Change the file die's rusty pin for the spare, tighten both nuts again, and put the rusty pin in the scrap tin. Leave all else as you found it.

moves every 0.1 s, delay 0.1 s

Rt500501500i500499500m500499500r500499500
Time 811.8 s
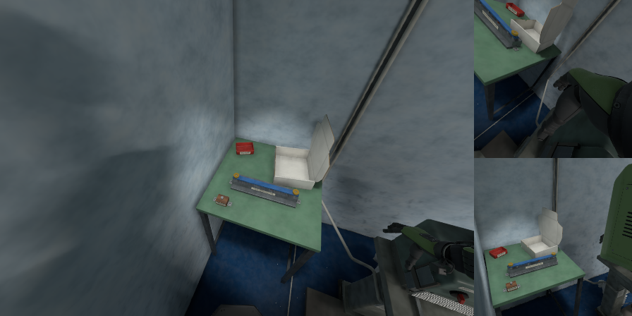C545 R637668303500600500502500600096t515488623i521606624m504606625r487607622e623564236 E501545

R495500502501499500500t500509501i500491501m500491500r500491500
R489500505504498500500t500512501i500487501m500488500r500488500
R479500509507497499500t500515501i500486501m500488500r500488500
R471500513510496499500t500513500i500488500m500488500r500488500
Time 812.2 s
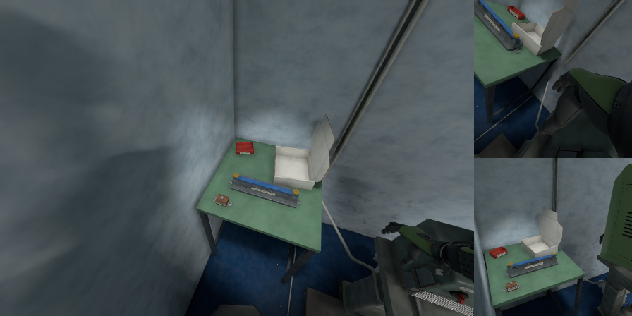C545 R634668304500600503500497600082t515498624i521594625m504596625r487596622e622565235 E501545

R464497519513495498500t500512500i500489500m500488500r500488500
R460494525515495497500t500512500i500489500m500488500r500488500
R458490530516496496500t500512500i500488500m500488500r500488500
R459486533516497496500t500505500i500497500m500499500r500494500
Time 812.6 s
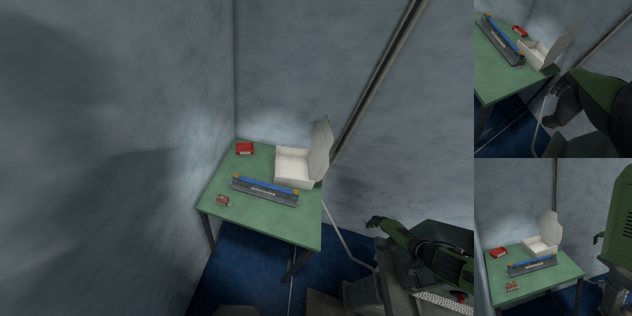C545 R620666314503598521493479598052t515514624i521580626m504582625r488581622e620575226 E501545

R462483534515499495500t502524495i500487497m500493498r500494500
R464481536515500495500t500502500i500498500m500495500
R466478537514502495500t501510498i500491499m500494499
R469476537513503495500t499491502i500504501m500499501
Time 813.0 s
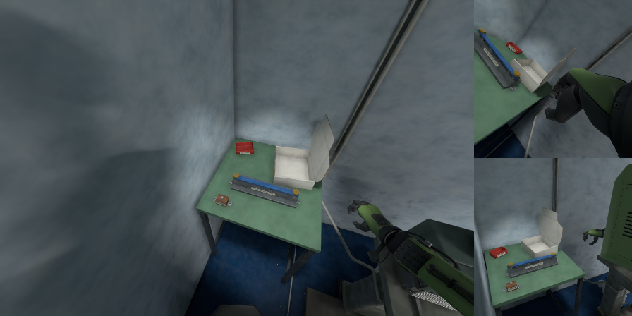C545 R605659329509590542490459591030t516527623i521571625m504574625r488574622e614592221 E501545

R470475538512505495500
R471475539510506495500
R471475540507508496500
R471476541504509497500
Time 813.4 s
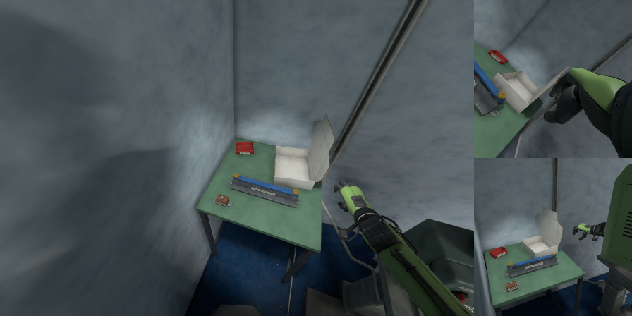C545 R593648344519582554493447584038t515521624i521573625m504574625r488574622e601612225 E501545

R468480542500509500500
R464485541496508502500
R463492536492506504500
R465497528490503505500
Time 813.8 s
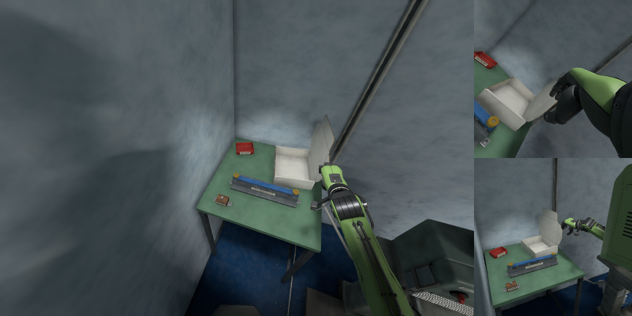C545 R580641361525583549504448586038t515521625i521573625m504574625r488574622e579630243 E501545

R470501519491501505500
R477501512493500505500
R486501507495500503500
R493500503
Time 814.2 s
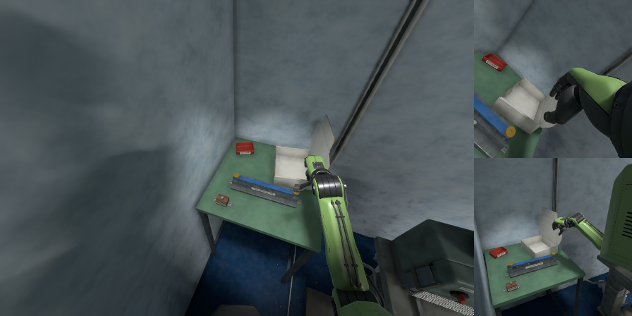C545 R569641368520590538509459591038t515521625i521573625m504574625r488574622e563634258 E501545

hold
hold
hold
B500500506
B500500520
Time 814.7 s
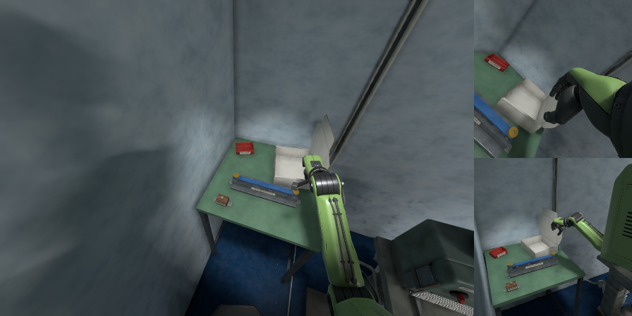C545 R568641369519591537509460591038t515521625i521573625m504574625r488574622e561634260 E501545

B500500540
R498500501 B500500555
B500500562
R498500501500500500500 B500500558
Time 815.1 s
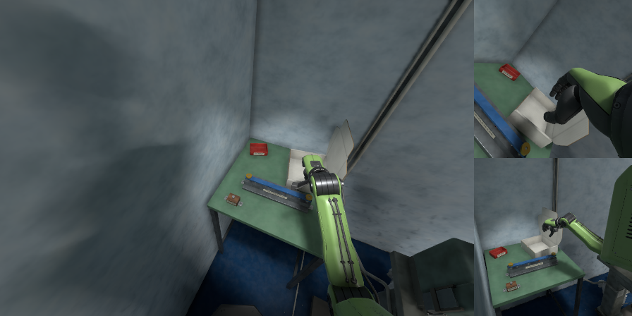C545 R567641369519591538509460591038t515521625i521573625m504574625r488574622e562634259 E501545

B500500547
R501500499 B500500529
hold
R502500499
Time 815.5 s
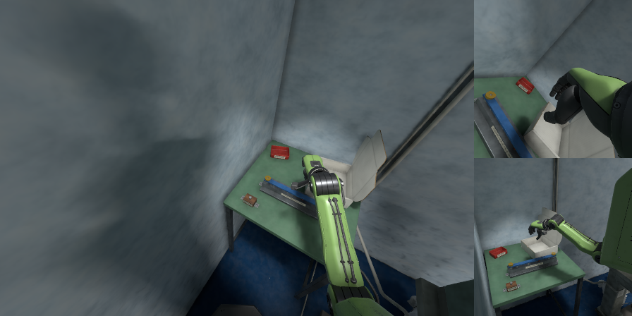C545 R568641369519591537509460591038t515521625i521573625m504574625r488574622e562634260 E501545

R501500499
hold
hold
hold
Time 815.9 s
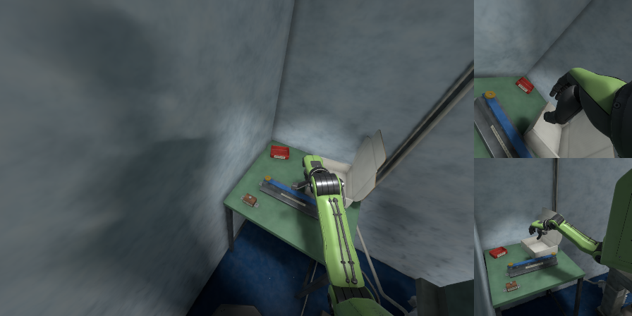C545 R568641369519591538509460591038t515521625i521573625m504574625r488574622e561634260 E501545

R500501500
R500505500e500505500
R500512500e500512500
R500519500e500519500
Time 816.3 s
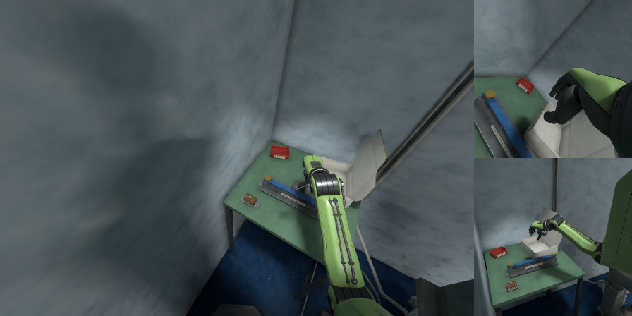C545 R568642369519591538509460591038t515521625i521573625m504574625r488574622e562634260 E501545

R500524500e500522499
R500527500e500523498
R500525500e500522499
R499522500e500522500
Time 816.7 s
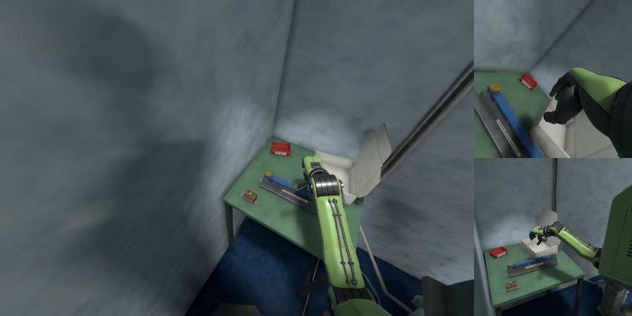C545 R568643369519591537509460591038t515521625i521573625m504574625r488574622e561633259 E501545

R499520500e500522500
R499521500e500522500
R500522500e500522500
R500522500e500522500
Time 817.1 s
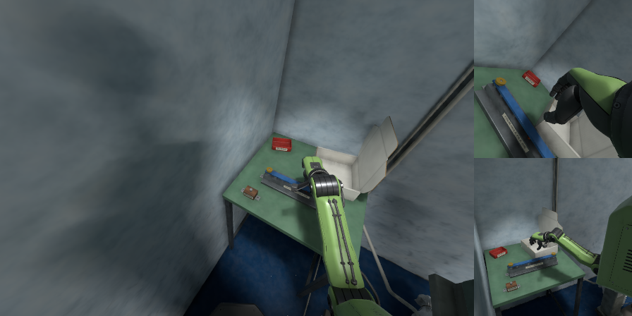C545 R568643369519591538509460591038t515521625i521573625m504574625r488574622e561635259 E501545

R500522500e500522500
R500521500e500522500
R500521500e500522500
R500521500e500522500
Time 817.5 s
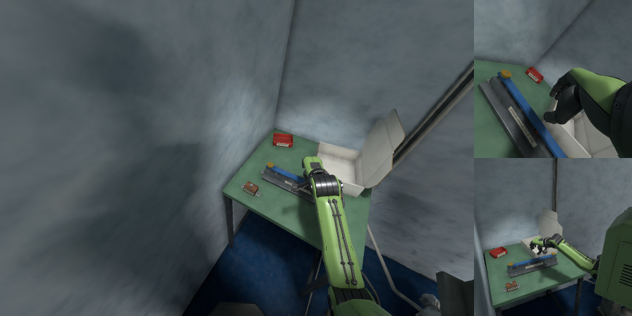C545 R568643369519591538509460591038t515521625i521573625m504574625r488574622e561633259 E501545

R500522500e500522500
R499519500e500522501
R499513500e500519502
Re500510502
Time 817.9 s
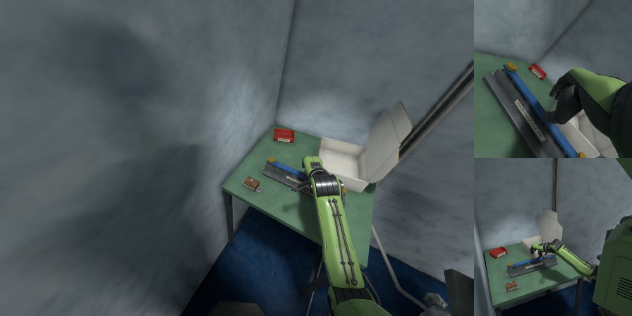C545 R568642369519591538509460591038t515521625i521573625m504574625r488574622e561633259 E501545

R500502500
hold
hold
hold
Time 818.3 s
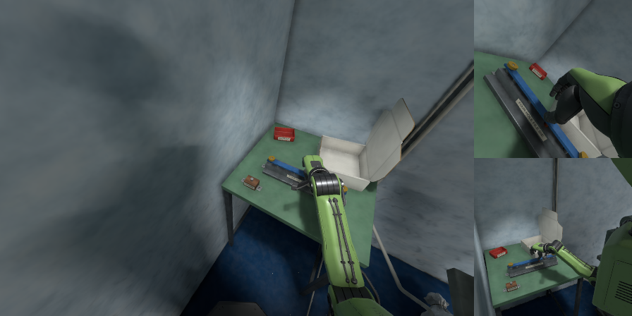C545 R568642369519591538509460591038t515521625i521573625m504574625r488574622e562634260 E501545

R496498506498500501500
R491495513495501502500
R485492524492501504500
R481492531489500506500
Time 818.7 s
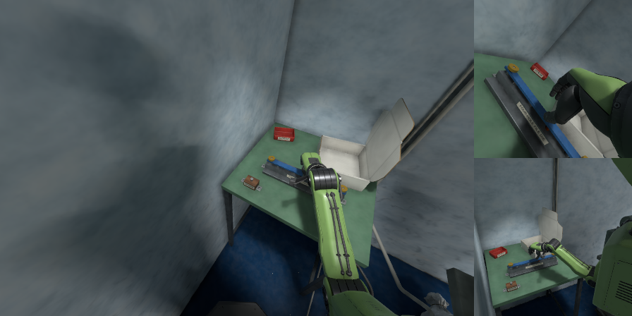C545 R565640372518593533510465593038t515521625i521573625m504574625r488574622e559634264 E501545

R475490539487499507500
R471490542485498508500
R467489543485497508500
R466491540485497507500
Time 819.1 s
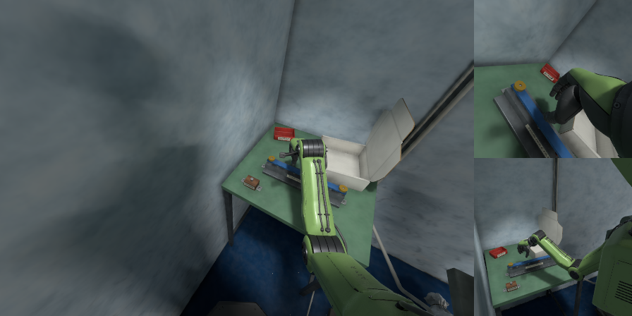C545 R555637387508599515511484598038t515521625i521573625m504574625r488574622e550624285 E501545

R471502530488497505500
R479515519492498504500
R489522508
R497520502
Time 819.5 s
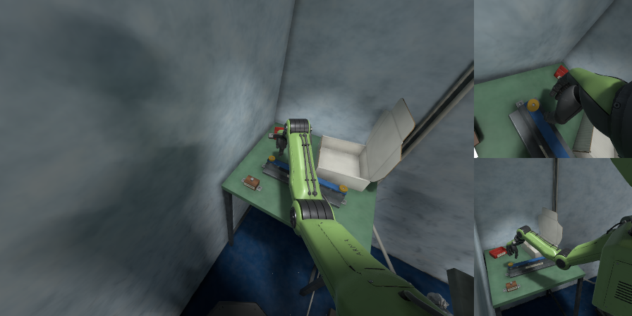C545 R544639397500600500508500600038t515521625i521573625m504574625r488574622e543609302 E501545

R500513499500500500500
hold
hold
hold
hold
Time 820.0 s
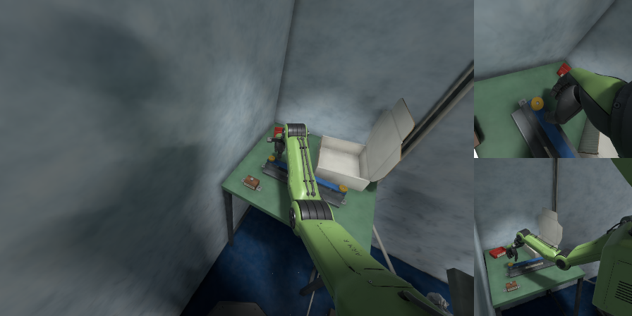C545 R544643398500600500508500600038t515521625i521573625m504574625r488574622e542609302 E501545

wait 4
R500510500
R500519500
R500521499500499500500
R500515499
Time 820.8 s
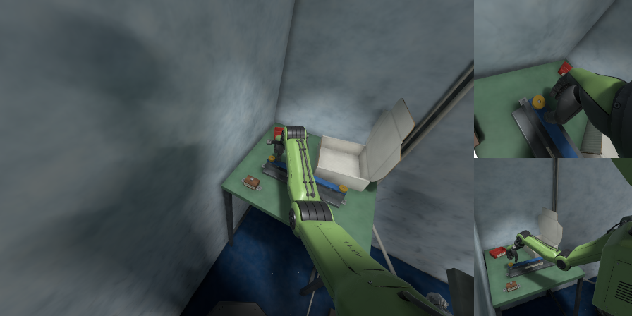C545 R544647398500600499508501600038t515521625i521573625m504574625r488574622e542610301 E501545

R499508494
R496503489
R483500491500496500500
R469500497500491500500
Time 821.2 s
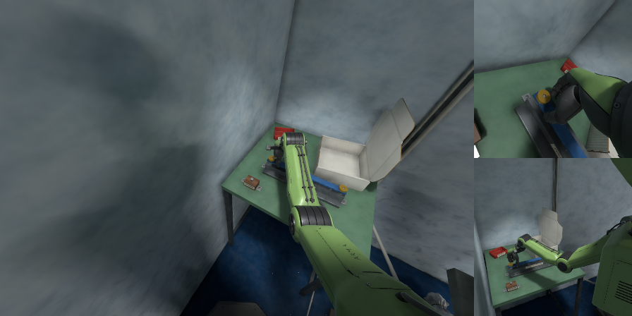C545 R543651395500600500507500600038t515521625i521573625m504574625r488574622e542613298 E501545

R458500498500488500500i501497500
R457501498500489500500i501492500
R470501508500493500500m501493499
R487500521i500499500
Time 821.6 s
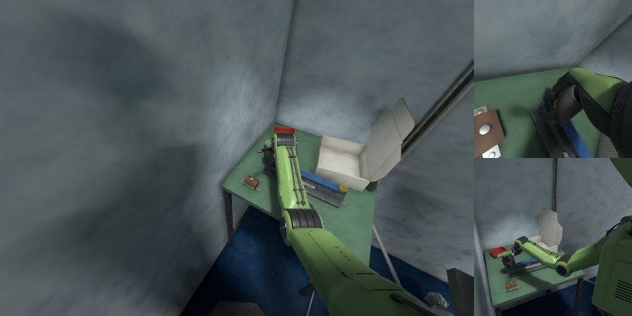C545 R530651394500600501494499600040t515520625i521573626m504577626r486578622e535613297 E501545

R513498522500504500500i500501500m500499500
R532500513500509500500
R542501503500511500500
R540498497500510500500
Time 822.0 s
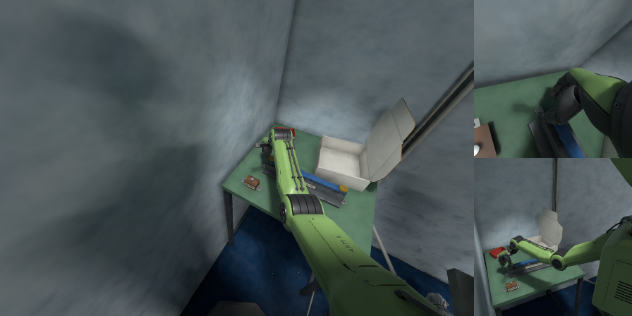C545 R533652401500600500498500600038t515520625i521573626m504573625r487574622e537606304 E501545

R528498485501507499500
R509499477501502500500t494507499
R484502480500496500500t498503500
R467500492499491500500
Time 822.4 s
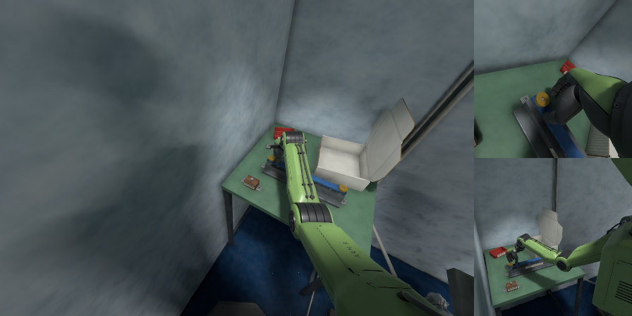C545 R543651396500600501507499600038t515520625i521573626m504573626r487574622e542612299 E501545

R458500498499489500500t501499500
R458501498499489500500i501492499
R469501508500492500500
R485500520500497500500i500499500m501496499
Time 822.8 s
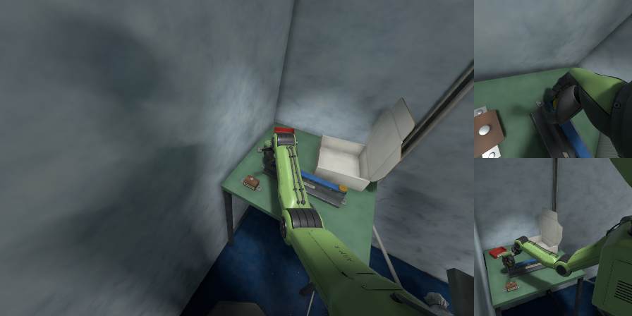C545 R530651395500600500495500600040t514520625i521574626m504577626r487578622e535613298 E501545

R513498522500504500500i500501500
R532500513500509500500
R543501503500511500500
R540499496500511500500
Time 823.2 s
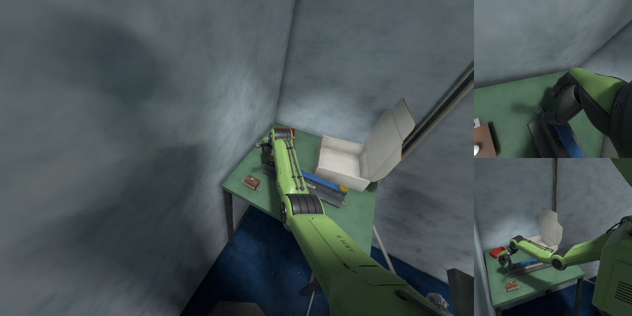C545 R533651401500600500497500600038t515520624i521573625m505573625r487574622e537606304 E501545

R529498485t494504499
R508500477t495507499
R484502481500496500500t499502500
R467499492500491500500
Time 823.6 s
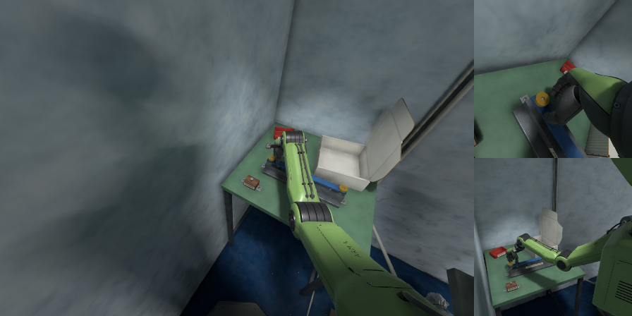C545 R543651396500600500507500600038t515520624i521573625m505573625r487574622e542612299 E501545

R458499498500489500500
R458501498499489500500i501492499
R469501508499492500500t501500500i500497500m500494499
R486500521500497500500
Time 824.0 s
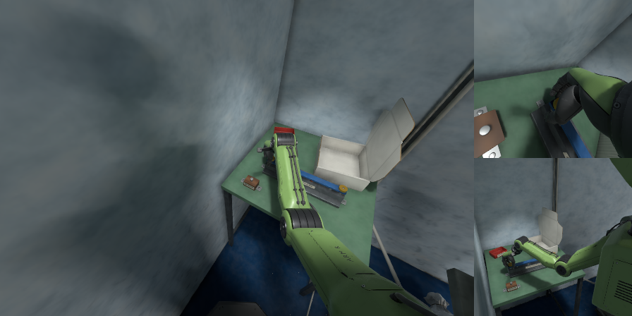C545 R530651395500600500495500600039t514521624i521574625m504575626r487578622e535613298 E501545

R513498522501504500500
R532500512500509500500
R541500499500511500500
R538498493500510500500
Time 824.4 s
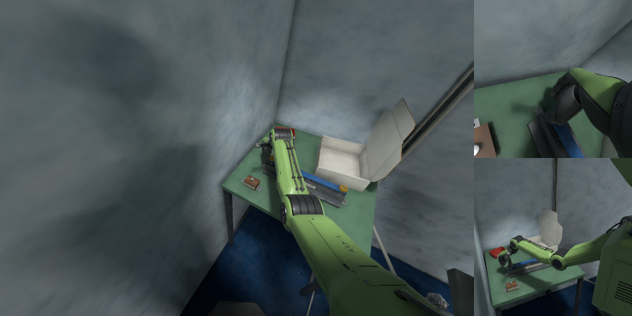C545 R533651401500600500497500600037t515521624i521573625m504573625r487574622e537606304 E501545

R527499494t494503500
R511500498500503500500t496504499i500501500
R501501500t499501500
hold
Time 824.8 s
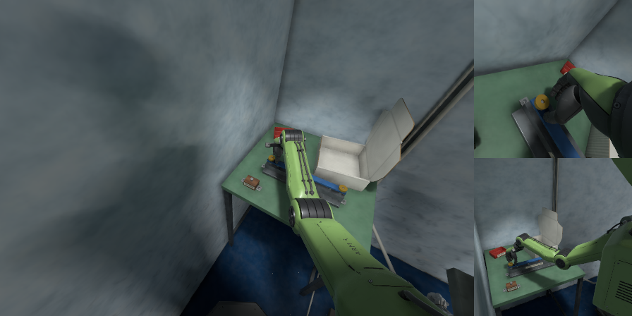C545 R543651400500600500507500600037t515521625i521573625m504573625r487574622e542608302 E501545

R500498499
R500494496
R500490492501500500500
R503489490505503502500
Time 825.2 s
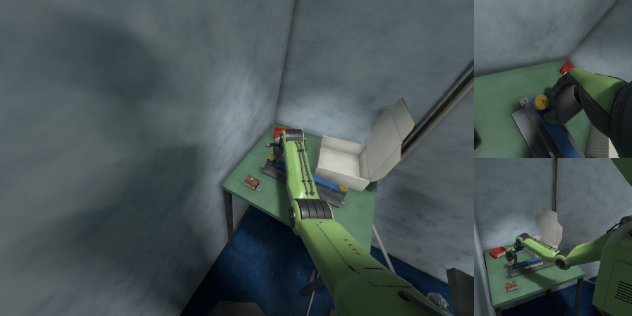C545 R543650399500600500507500600038t514521625i521574626m504573625r487574622e542609302 E501545

R507491489510507503500
R513492487513509504500
R518492485513510504500
R523492481513510503500
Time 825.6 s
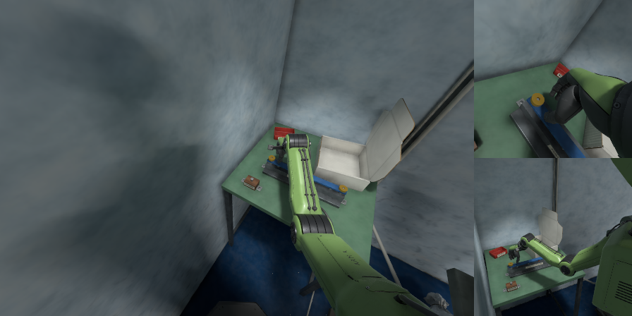C545 R546646395497599512515489598038t514521625i521574626m504573625r487574622e544617294 E501545

R527493478514509502500
R530496476514508501500
R533498475512507500500
R534499475507508500500
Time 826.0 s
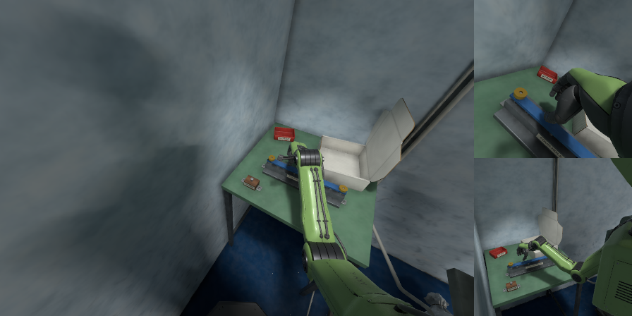C545 R556643387497595531528471591038t514521625i521574626m504573625r487574622e551628280 E501545

R535499475502509501500
R534499476497510502500
R534500476492512502500
R534499477490513502500
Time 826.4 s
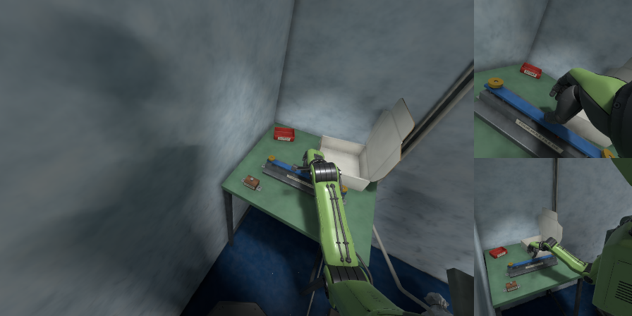C545 R570643377500593536540467585038t514521625i521574626m504573625r487574622e562631269 E501545

R535499477490514502500
R534499477491515502500
R534499476491515502500
R534498476491516501500
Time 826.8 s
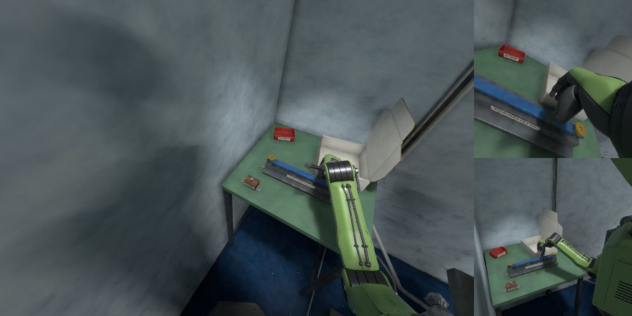C545 R584643367503597523557479580038t514521625i521574626m504573625r487574622e571628267 E501545

R534499476491516501500
R532500478492516501500
R529501479492515501500
R525501482493515502500
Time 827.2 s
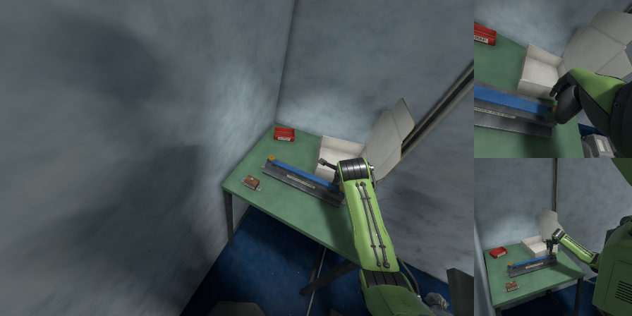C545 R599643356504599510576490565038t514521625i521574626m504573625r487574622e581623266 E501545

R521501485493516503500
R515502488495514503500
R511502491497511503500
R506502495
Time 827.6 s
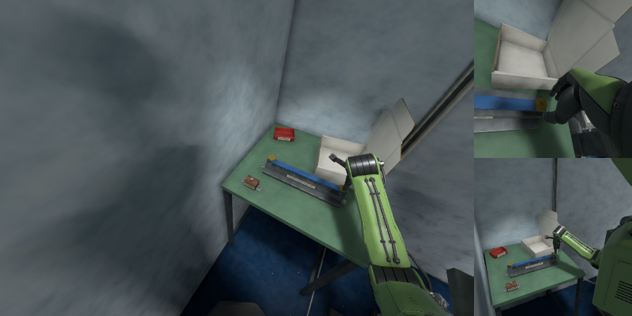C545 R606643350501600502587498550038t514521625i521574626m504573625r487574622e583621267 E501545

hold
R500500499500500500500
hold
hold
R500500500
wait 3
